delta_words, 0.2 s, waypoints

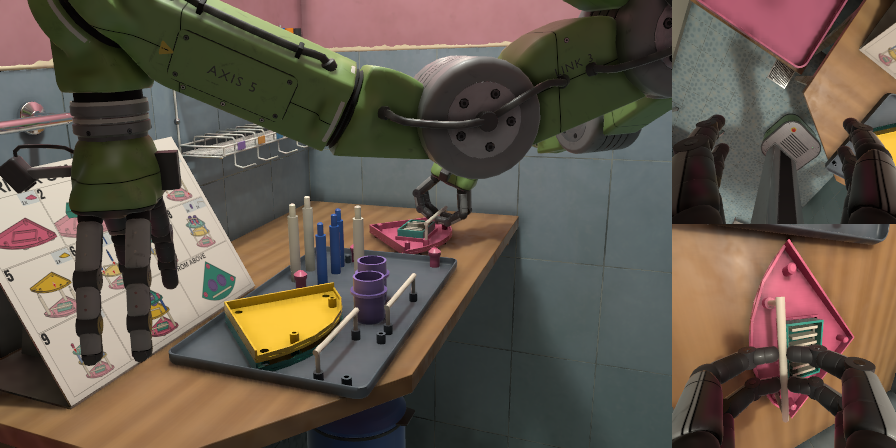R 193 359 1296, -35 92 17, -82 -39 41, 5, tips 18 -11 130, 18 10 130, -18 10 131, -18 -11 131. L -182 212 517, 0 100 0, -10 0 99, 126, tips 18 74 147, 18 -74 147, -18 -74 147, -18 74 147. Base. Camera 409, -1 27 96, 100 4 0

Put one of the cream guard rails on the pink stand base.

R left 1 down 3 close 3t500501500i500498499m500497499r500502499 L right 0 B500500500
